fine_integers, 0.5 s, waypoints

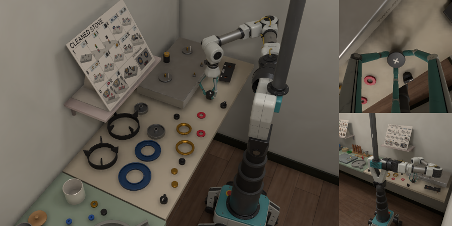R 325 -321 36, 0 0 -100, -98 -17 0, 43, tips 0 -25 198, 25 14 199, -25 16 199. Base. Camera 27 1229 1434, 23 -67 -70, -94 -33 0
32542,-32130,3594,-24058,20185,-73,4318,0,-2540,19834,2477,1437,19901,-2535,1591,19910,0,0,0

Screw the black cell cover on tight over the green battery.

39445,-35903,12353,-24055,20193,-54,2870,0,-721,19325,78,-3,19056,-74,50,19055,2,0,0
